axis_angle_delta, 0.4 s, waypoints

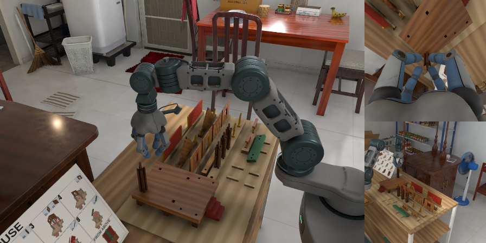R 673 92 242, 1 0 -100, 8 100 0, 29, tips 0 -24 157, 24 0 158, 0 24 157, -24 0 157. Base. Camera 290 747 870, 31 -76 -57, -93 -37 -2

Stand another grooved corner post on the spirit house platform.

position: -10.0 -12.9 -1.0; rotation: 0.02 0.73 0.69 0.8; gripper: 3.0; thumb: 0.0 -0.1 0.0; index: 0.0 0.0 0.0; middle: 0.0 0.0 0.0; ring: 0.0 0.0 0.0
base: 0.0 0.0 0.0
